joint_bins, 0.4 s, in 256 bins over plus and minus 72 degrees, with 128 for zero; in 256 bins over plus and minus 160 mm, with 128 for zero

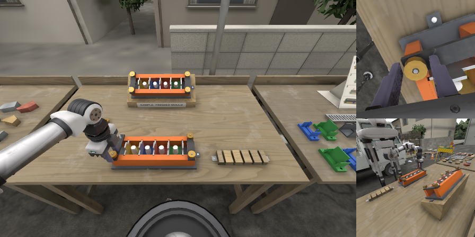R joints -104 104 89 124 77 83 -104, 538 257 87, -1 0 -100, 99 -11 -1, 38. Torso joints 599. Base. Head 0 45. Camera 251 0 573, 71 0 -71, 0 -100 0

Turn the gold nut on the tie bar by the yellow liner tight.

128 128 128 128 128 128 127 35 128 128 128 128 128 128
